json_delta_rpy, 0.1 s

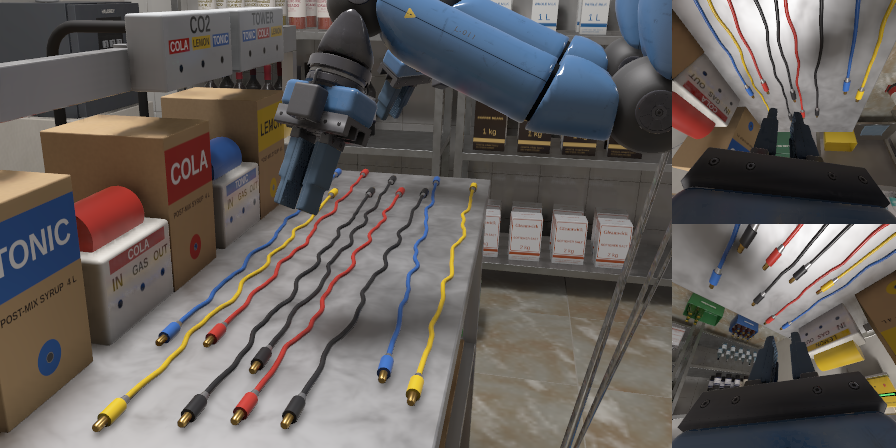R 504 -305 157, 42 -30 -86, 57 82 0, 21. L 487 288 154, 21 40 -89, -92 39 -4, 21. Base. Camera 263 974 364, 24 -92 -31, -97 -26 0

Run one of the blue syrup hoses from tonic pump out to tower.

{"right": {"position": {"x": 4.4, "y": -6.6, "z": -1.2}, "rotation": {"roll": 0.1, "pitch": 0.4, "yaw": -4.5}}, "left": {"position": {"x": 6.9, "y": 4.7, "z": -1.0}, "rotation": {"roll": -0.3, "pitch": 0.2, "yaw": 2.6}}}
